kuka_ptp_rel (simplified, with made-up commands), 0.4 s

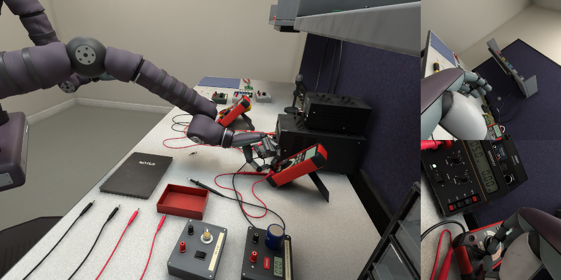R joints -1 69 -37 55 67 -33 -71, 807 -557 816, 25 -73 -64, 79 -23 57, 0, tips 18 31 121, 17 52 123, 7 37 65, -9 36 58, -23 36 52. L joints -52 46 -41 139 5 -87 100, 594 60 1030, 61 -78 12, -78 -62 -6, 114, tips 15 24 137, 21 -109 141, 4 -109 141, -13 -110 136, -28 -111 118. Torso joints 458. Camera 324 -910 1206, 51 72 -47, 83 -56 3

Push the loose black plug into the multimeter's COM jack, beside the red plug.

R: PTP_REL {A1 0.33, A2 0.24, A3 0.10, A4 -0.56, A5 -0.20, A6 0.35, A7 0.22}
R: SET_index({index_x 0.7, index_y -0.6, index_z -1.0})
